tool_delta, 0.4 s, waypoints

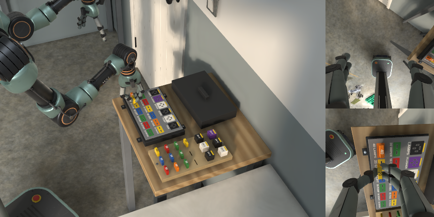R -113 1189 1240, 9 99 4, 92 -10 37, 2, tips 0 -10 144, 12 9 146, -12 9 146. L -298 1048 1512, 0 100 0, 75 0 -66, 126, tips 0 75 145, 12 -74 147, -12 -74 147. Base. Camera 1243, 1 71 70, 100 -1 0

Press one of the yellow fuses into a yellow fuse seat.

R500509507501500499498t500539470i500465477m500465477 L500500500500500500500 B500500500
